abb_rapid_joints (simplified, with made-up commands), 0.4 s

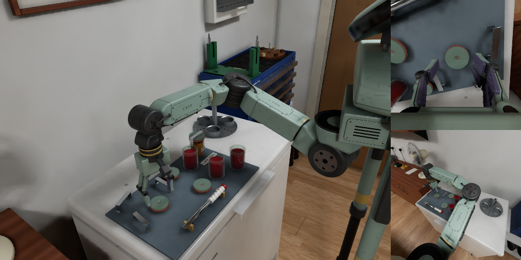R joints 20 109 -84 94 -70 95 -75, 677 254 63, -1 -1 -100, 49 87 -1, 70. Torso joints 583. Base. Camera 256 806 659, 40 -77 -50, -90 -43 -6
MoveAbsJ [19.9,109.2,-84.4,93.9,-70.3,94.6,-75.0], v10, fine, tool0;
g_MoveTo 70.1;
Set_torso [582.6];
Set_base [0.0,0.0,0.0];

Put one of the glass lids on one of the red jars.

MoveAbsJ [19.7,108.9,-84.6,93.9,-70.7,94.0,-74.7], v20, fine, tool0;
Set_base [0.0,0.1,0.0];
